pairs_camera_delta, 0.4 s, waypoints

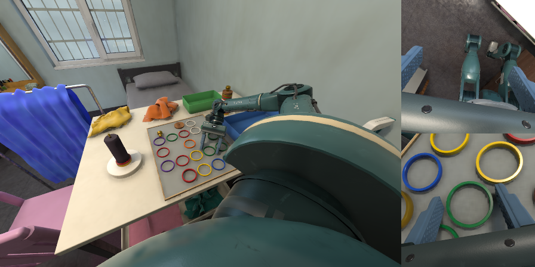R 41 74 629, -24 97 -4, -94 -23 26, 67. L -391 142 59, 0 76 65, 65 -50 58, 110. Base. Head -50 41. Camera 490, 0 -76 -65

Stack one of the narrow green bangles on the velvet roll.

R: position x=+0 y=+0 z=+0 grip=-17 | base forward=+0 left=+0 turn_left=+0.0 | head pan=+0.1 tilt=+0.0
